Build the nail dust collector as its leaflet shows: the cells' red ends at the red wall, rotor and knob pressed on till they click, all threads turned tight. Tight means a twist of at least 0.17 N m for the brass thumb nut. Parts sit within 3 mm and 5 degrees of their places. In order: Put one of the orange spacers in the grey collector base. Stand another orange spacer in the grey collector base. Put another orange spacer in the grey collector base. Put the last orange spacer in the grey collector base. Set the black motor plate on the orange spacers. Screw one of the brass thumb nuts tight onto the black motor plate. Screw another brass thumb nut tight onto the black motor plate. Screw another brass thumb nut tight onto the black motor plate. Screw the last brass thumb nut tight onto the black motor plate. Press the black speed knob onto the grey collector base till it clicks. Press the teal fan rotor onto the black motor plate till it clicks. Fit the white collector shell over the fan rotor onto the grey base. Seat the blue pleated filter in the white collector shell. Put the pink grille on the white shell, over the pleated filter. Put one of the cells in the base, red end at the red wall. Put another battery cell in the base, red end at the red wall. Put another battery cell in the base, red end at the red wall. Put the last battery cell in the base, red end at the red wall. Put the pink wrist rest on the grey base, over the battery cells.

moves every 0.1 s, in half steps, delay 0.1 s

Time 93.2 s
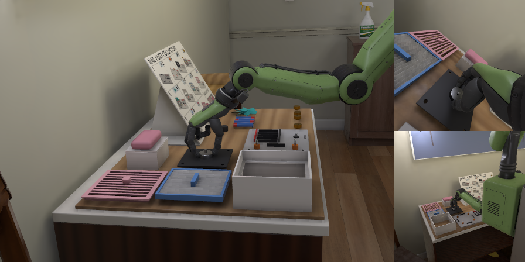C517 R504604535500600499400500508030t515523624i524569625m506568625r490541559e600566544

R518456500r500501498
R547452499500502500500
R576460500
R592466501500502500500
R602476503
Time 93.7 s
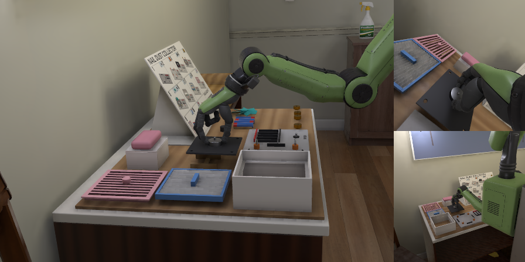C517 R512594535500600500400500509030t515523624i524569625m506568625r490542556e606570545

R606488503
R606496501
R599498502
R589500503502500499500
R572502502
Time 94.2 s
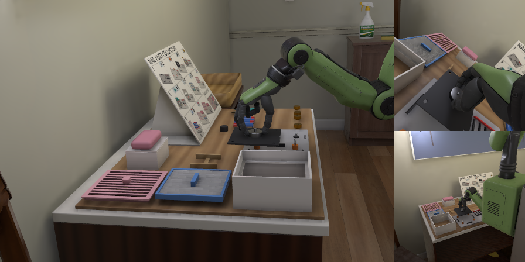C517 R539591536499600500400499510030t516523624i524569625m506568625r490542556e626579550

R550508502
R524514499501500497500
R508516498
hold
R500502500500500500500
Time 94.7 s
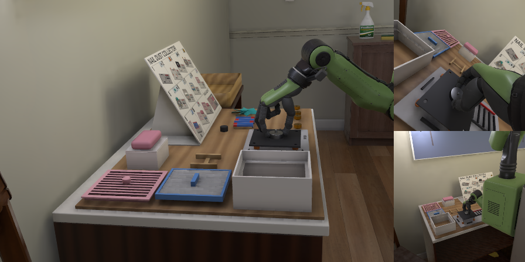C517 R550593537500600500400500509030t516523624i524569625m506568625r490542556e636582552

hold
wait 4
R500498496
R498500492500498500500
R496504491
R496504491497498499500
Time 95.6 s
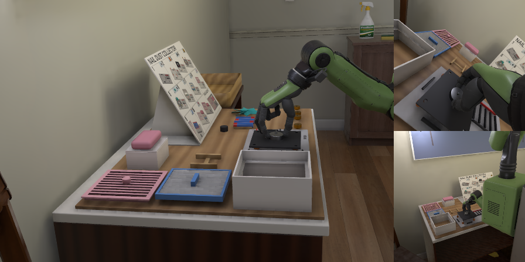C517 R550594536500600500400500509030t516523624i524569625m506568625r490542556e636582551

R496506491
R496506493
R498506496
R501506497
R502508499
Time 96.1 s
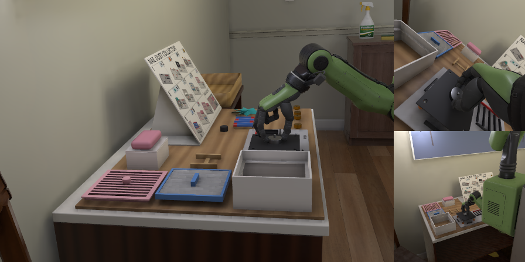C517 R549596535500600499400500508030t516523624i524569625m506568625r490542556e636582550

R500508500
R500508500
R500510500
R502510499
R502510499500500500500
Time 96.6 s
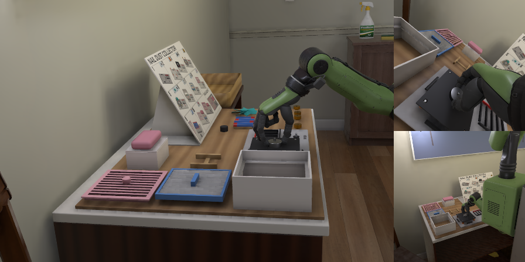C517 R549598535500600499400500508030t516523624i524569625m506568625r490542556e637583550

R499510498
R499508498
hold
hold
Rm500493498r500501500
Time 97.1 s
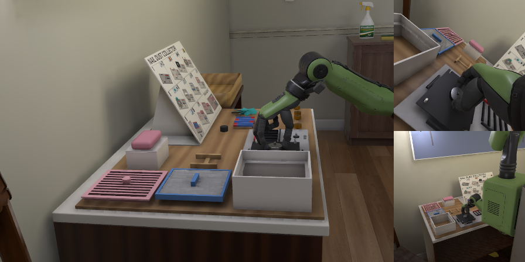C517 R549601534500600498400501507030t516523624i524569625m506568625r490542556e638583550

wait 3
R500502500t500513497i499494498m500495498
R500504500t500504500i500498500m500498500
R500502500500500500500t500499500i500501500m500501500
R500500500t500498500i500502500m500502500
R500496500t500497500i500503500m500503500
R500490500t500496500i500505500m500505500
R500478500t500495500i500506500m500507500r500498505
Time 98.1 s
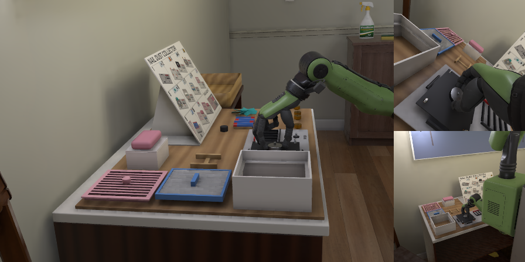C517 R549600534500600499400501507037t515520625i524572625m507571625r490543556e638583550

R500470500t500497500m500505500r500497506
R500478500500502500500r500497507
Rr500499505
Rr500500504
hold
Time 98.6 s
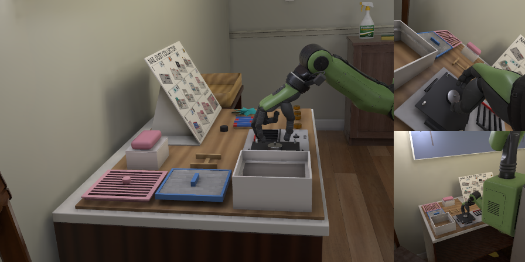C517 R549596535500600498400500508046t515516625i524577625m507577625r490540564e636582550

hold
Rt500497500i499505501m499496498
Rt499489501i496514502m498480487
Rt500479500i495521500m499472471
Rt500476498i494521497m501474459
Ri494514497m502487465
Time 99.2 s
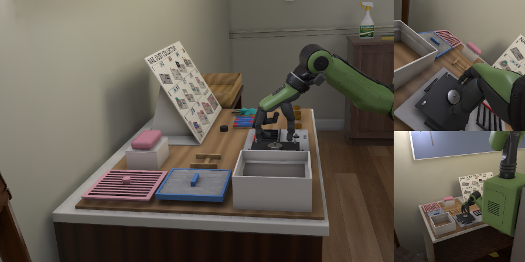C517 R549596535500600498400500508054t515505626i521592627m504557610r490540566e636582550

Rt500491498
Rm500499492
hold
Rm500500499
hold
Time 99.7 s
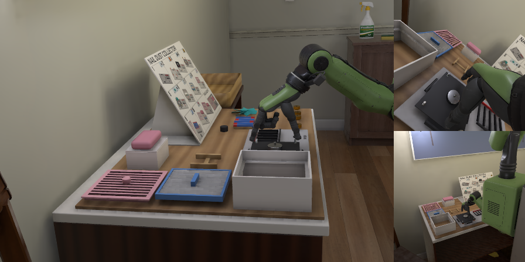C517 R549596534500600498400500508072t515487623i515606624m506543574r490540566e636582550

R502496499
R500486500e499490498
R500474500e500476500
R500462500e500462500
R500454500e497456499
R500444500e493454499
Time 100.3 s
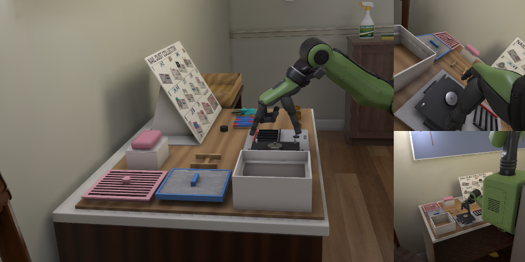C517 R549591534500600498400500508072t515487623i515606624m506543574r490540566e636578550

R500450500e496456500
R500456500e499458498
R500460500e500458500
R500458500e499458498
R500460500e500458500
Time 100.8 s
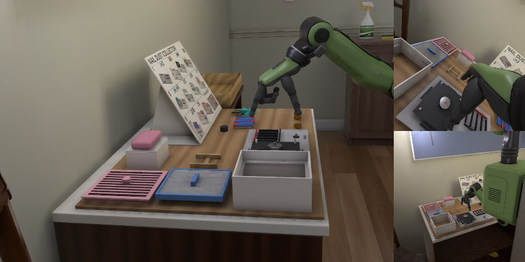C517 R549578535500600499400500508072t515487623i515606624m506543574r490540566e635566550

R500458500e500458500
R500458500e500458500
R500458500e500458500
R500460500e502458499
R500458500e500458500
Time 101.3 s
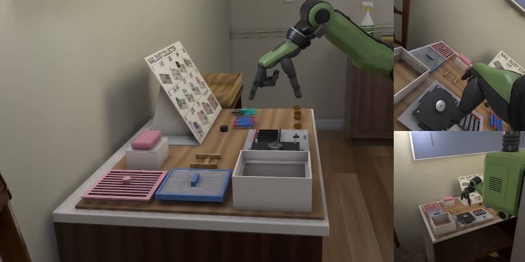C517 R549567535500600499400500508072t515487623i515606624m506543574r490540566e635555550

R500458500e500458500
R500458500e500458500
R500462500e502458499
R502470499e506460499
R502482499e506470499
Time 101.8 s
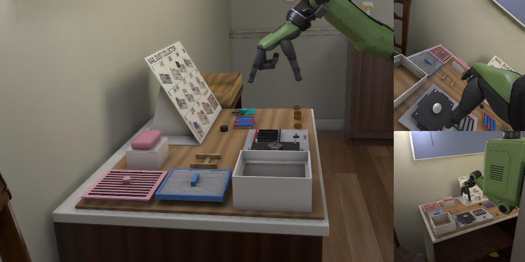C517 R549557535500600499400500508072t515487623i515606624m506543574r490540566e635544550

R499492498
hold
hold
R500498500
hold
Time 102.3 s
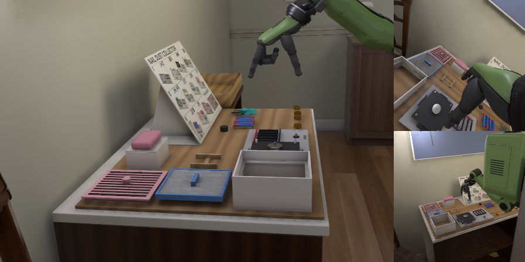C517 R549554534500600498400500508072t515487623i515606624m506543574r490540566e636540550

hold
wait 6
R501502502t500503501i500498501
R502512513500504500500t500514502i500485502
R505524524502508499500t500516501i500484501
R507536537502512499500t500513500i500487500
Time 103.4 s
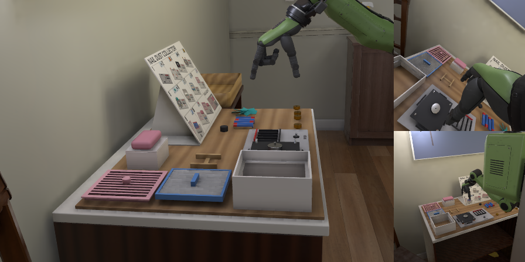C517 R549555536500600499401500510058t515496625i515595626m506543574r490540566e636540551

R508542547502516499500t500510500i500490500
R510550556502520499500t500514500i500487500
R510556562502520499500t500514500i500488500
R511554559502520499500t500511500i500494500
R511546555500518500500t500502500i500495500
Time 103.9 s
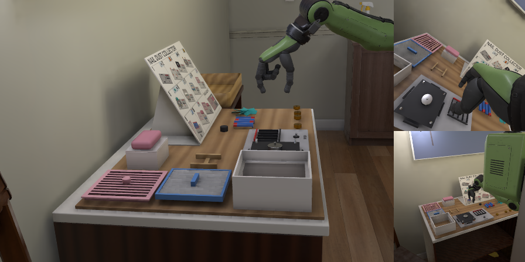C517 R552568550502600500403502526028t515517624i515576625m506543574r490540566e643539561

R509536545500514500500t500501500
R508528534500510500500t500499500i500498500
R503514519t501507499i501493499m500500499r500500499
R501504506500502500500t500502500i500497500m499500500r500501500
Rt501509499i501492499m500500498r500500499
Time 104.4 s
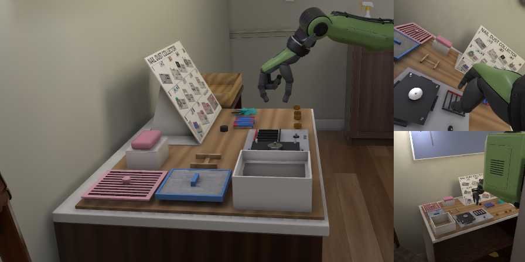C517 R554575558501600499406501535020t515522624i516570625m506543574r490540565e647538569

Rt499499500i499503500m500500501r500500501
R500500500m500500501 B500500499
B500500489
Rt500498500 B500500472
R501500502 B500500456
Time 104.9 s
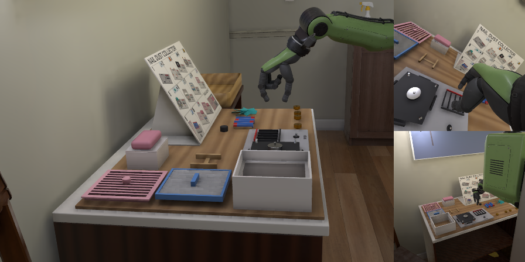C517 R555575561502600500407502537021t515522624i515572625m506543574r490540566e648538569

B500500450
R504500502500500500500 B500500455
B500500471
R499498498
R495498496
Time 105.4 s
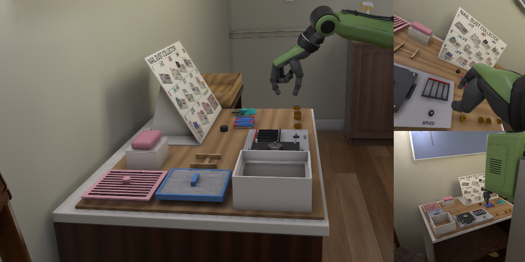C517 R565576578501600499413502550022t515521624i515572625m506543574r490540566e659537573

hold
hold
hold
R508512511500502500500
R516524526501506502500
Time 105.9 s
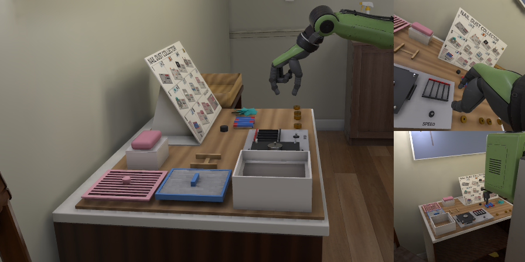C517 R564575578501600499413502550022t515521624i515572625m506543574r490540566e658538573

R525538539503508500500
R531546547503510500500
R538554557501512502500
R540558563501512502500
R540554563501510502500
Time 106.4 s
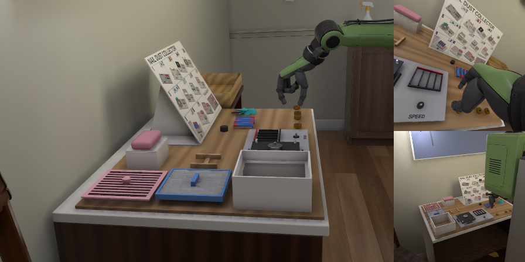C517 R572587589501600501418500557022t515521624i515572625m506543574r490540566e665535579

R537550559501510502500
R533542550501510502500
R527532542500508500500
R518522529
R513514518500502500500
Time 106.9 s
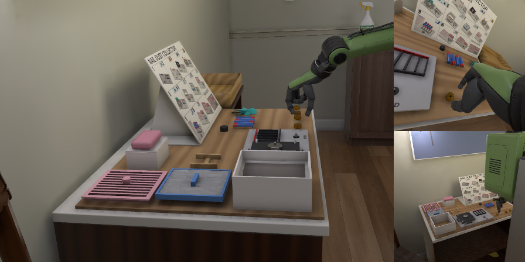C517 R581599603500600501423499563022t515521624i515572625m506543574r490540566e671531586

R507506510
hold
R500498500500500500500
hold
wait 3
R492506496500498500500
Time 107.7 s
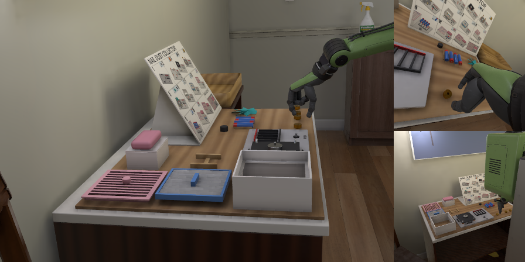C517 R582600604500600501423499564022t515521624i515572625m506543574r490540566e672530587

R486512490500496500500
R486516488498496501500
R489516491500496500500
R491516494500496500500
R494518495
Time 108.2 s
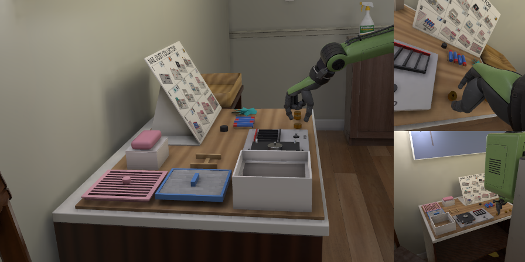C517 R579603602500600500421500562022t515521624i515572625m506543574r490540566e670532584

R498514497498498501500
R499510498
R500512500500498500500
R500514500
R500510500
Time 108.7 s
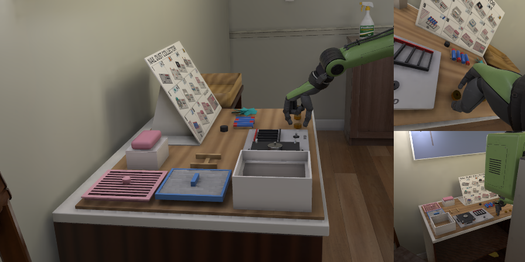C517 R578607602500600500420500560022t515521624i515572625m506543574r490540566e668533582

hold
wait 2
Rt500505500i500496500
hold
Ri500496500
Rt500504500i500496500
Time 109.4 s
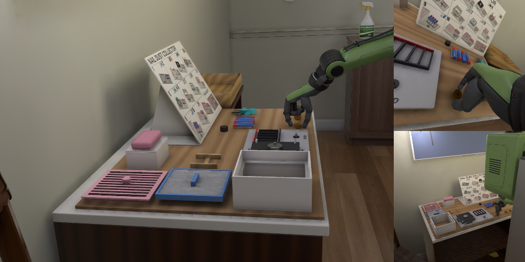C517 R578608602500600500420500560019t515523624i515570625m506543574r490540566e667533581

Ri500496500
Rt500503500i500496500
Rt500504500i500496500
Ri500496500
Rt500501500i500499500
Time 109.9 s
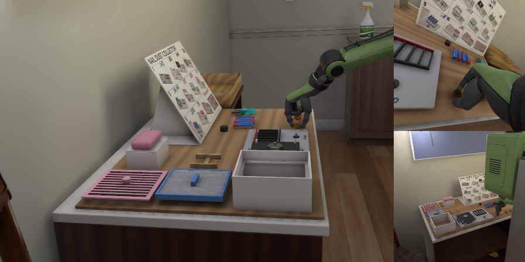C517 R578608602500600500420500560010t515529624i515564626m506543574r490540566e668533582

Rt501506498i501493498m500500499r500500499
Rt501513496i502487496m500500497r500500497
Rt501517495i502484495
Rt501516495m500500497r500500497
Ri503484494m500500497r500500497
Rt502516495m500500497r500500497
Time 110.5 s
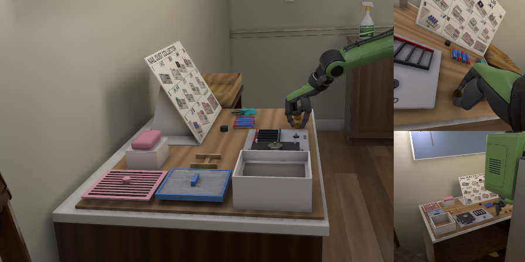C517 R578608602500600500420500560008t515530624i515563625m506543571r490540563e668533582

Rm500500497r500500497
hold
R499490498i502484495m500500497r500501497
R498472497500502500500
R487460482503498500500m500500497r500501498
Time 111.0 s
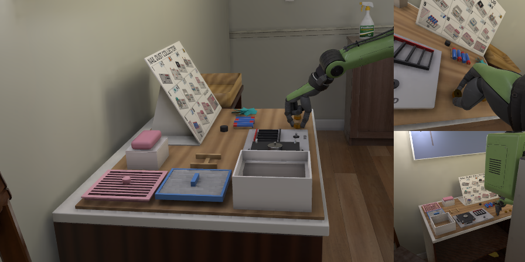C517 R578608602500600500420500560008t515530624i516563625m506544567r490541559e668533582

R471462459503488500500
R453468438501480502500m500501498r500501499
R440476422500478500500
R434480417500476500500
R433484415500474500500
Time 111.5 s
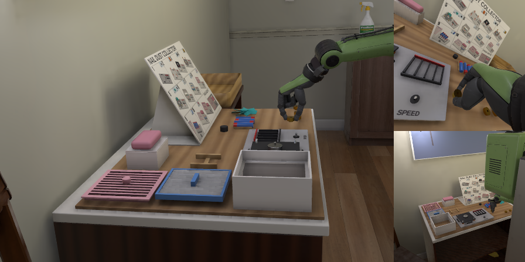C517 R569599590499600501414499550009t515530624i516563625m506544563r490542556e664536577

R434488417499474498500
R433490415499474498500
R432492418500476500500
R437494422500476500500
R446496431500480500500
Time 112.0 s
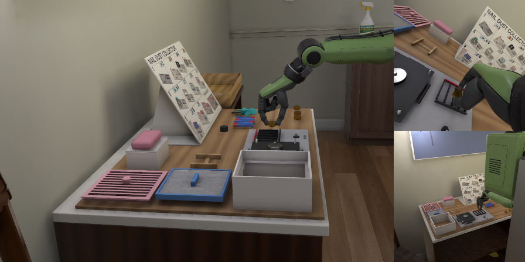C517 R551596569500600501404500529009t515530624i516563625m506545563r490542556e648540561

R456496441498484501500
R466496456498488501500
R478496472500492500500
R488498484500494500500
hold
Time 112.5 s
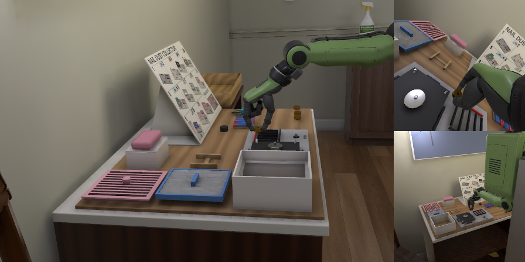C517 R541595555500600500401500515009t515530624i516563625m506545563r490542556e638539552

hold
hold
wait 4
R499500498
R497502492t503516495r500501499
R497502490500498500500
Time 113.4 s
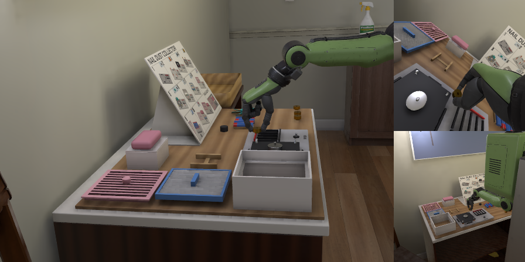C517 R540595554500600500401500514009t515530624i516563625m506545563r490542556e637539551

R499502488500498500500
R499504488500498500500
R497504490500498500500
R497504490500498500500
R497506490500498500500
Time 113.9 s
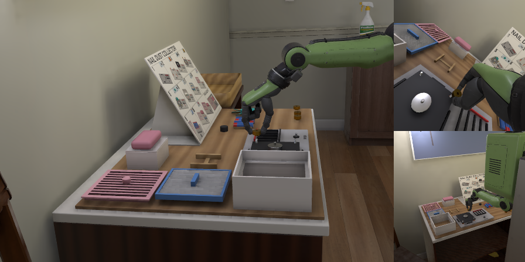C517 R539596551500600500401500512009t516530624i516563625m506545563r490543555e637539550

R499508491
R499506496
R499506498
R500508500500500500500
R500508500
